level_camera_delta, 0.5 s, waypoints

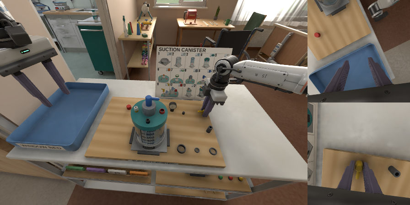R 263 462 392, 0 100 0, -6 0 -100, 25. L -325 259 288, 0 100 0, -39 0 -92, 55. Base. Head 3 45. Camera 506, 0 71 71, 100 0 0

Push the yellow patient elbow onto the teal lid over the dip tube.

R496480500501500500475 L500500501 B500500500 E499500
